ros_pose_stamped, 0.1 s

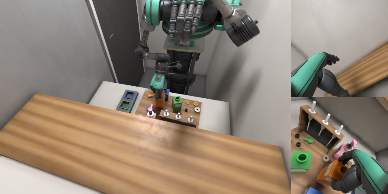R 418 -81 147, 0 0 -100, 100 -3 0, 47, tips 15 14 125, 24 77 126, 6 77 125, -10 40 60, -21 40 54. L 582 2 624, 50 0 -87, -87 0 -50, 96, tips 15 12 123, 21 -106 124, 4 -106 125, -13 -107 122, -28 -104 102. Base. Camera 980 46 855, -57 -23 -78, -28 96 -8
right_pose: {position: {x: 0.4177, y: -0.0812, z: 0.1474}, orientation: {x: -0.718, y: -0.696, z: 0.000, w: 0.003}}
right_gripper: {position: 0.0475}
right_thumb: {thumb_x: 0.0152, thumb_y: 0.0142, thumb_z: 0.1247}
right_index: {index_x: 0.0236, index_y: 0.0766, index_z: 0.1257}
right_middle: {middle_x: 0.0062, middle_y: 0.0768, middle_z: 0.1255}
right_ring: {ring_x: -0.0098, ring_y: 0.0402, ring_z: 0.0596}
right_little: {little_x: -0.0214, little_y: 0.0401, little_z: 0.0539}
left_pose: {position: {x: 0.5823, y: 0.0018, z: 0.6243}, orientation: {x: -0.685, y: 0.682, z: -0.181, w: 0.181}}
left_gripper: {position: 0.0960}
left_thumb: {thumb_x: 0.0151, thumb_y: 0.0120, thumb_z: 0.1231}
left_index: {index_x: 0.0211, index_y: -0.1056, index_z: 0.1242}
left_middle: {middle_x: 0.0040, middle_y: -0.1062, middle_z: 0.1253}
left_ring: {ring_x: -0.0125, ring_y: -0.1069, ring_z: 0.1215}
left_little: {little_x: -0.0281, little_y: -0.1044, little_z: 0.1022}
base: {forward: 0.0000, left: 0.0000, turn_left: 0.000}

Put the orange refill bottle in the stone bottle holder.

right_pose: {position: {x: 0.4178, y: -0.0812, z: 0.1501}, orientation: {x: -0.718, y: -0.696, z: 0.000, w: 0.003}}
right_gripper: {position: 0.0328}
right_thumb: {thumb_x: 0.0162, thumb_y: 0.0259, thumb_z: 0.1236}
right_index: {index_x: 0.0235, index_y: 0.0704, index_z: 0.1252}
right_middle: {middle_x: 0.0060, middle_y: 0.0706, middle_z: 0.1243}
right_ring: {ring_x: -0.0098, ring_y: 0.0411, ring_z: 0.0579}
right_little: {little_x: -0.0212, little_y: 0.0408, little_z: 0.0530}
left_pose: {position: {x: 0.5823, y: 0.0016, z: 0.6243}, orientation: {x: -0.685, y: 0.682, z: -0.181, w: 0.181}}
